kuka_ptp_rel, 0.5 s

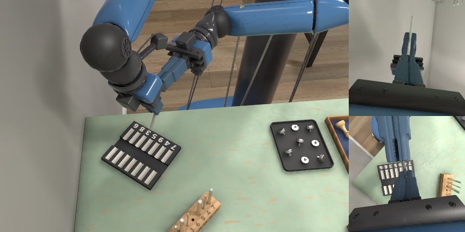R joints -35 41 47 12 -104 17, 477 119 197, -35 1 -94, -31 94 13, 5. L joints -51 -19 96 -92 -65 90, 433 99 233, 97 25 -6, -23 95 22, 5. Torso joints 845. Camera 715 480 742, -37 -46 -80, -77 64 -1

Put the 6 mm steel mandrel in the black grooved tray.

R: GRIP(0.3)
L: PTP_REL {A1 0.09, A2 0.05, A3 -0.12, A4 -0.11, A5 0.05, A6 0.19}
L: GRIP(33.8)
